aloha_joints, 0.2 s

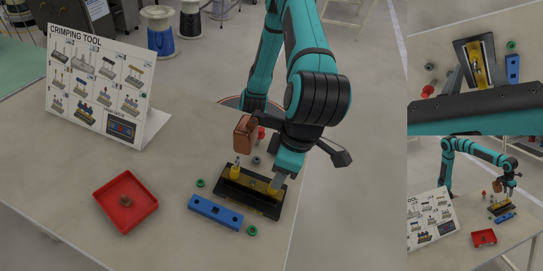R joints -20 12 84 0 84 107, 736 242 115, 0 0 -100, 100 5 0, 48. Base. Camera 1091 219 564, -61 -31 -73, -48 88 3
[-0.344, 0.202, 1.472, 0.001, 1.464, 1.868, 0.44, 0.000, 0.000, 0.000]

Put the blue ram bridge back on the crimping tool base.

[-0.317, 0.219, 1.384, 0.004, 1.536, 1.839, 0.47, 0.000, 0.000, 0.000]
